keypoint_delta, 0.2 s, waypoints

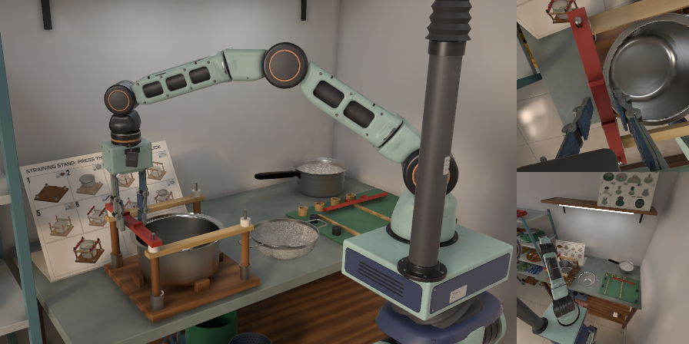R -288 505 1171, -1 100 1, 82 0 58, 39. Base. Camera 1551, 0 32 95, 100 -1 0

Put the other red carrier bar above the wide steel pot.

R501483502 B500500500
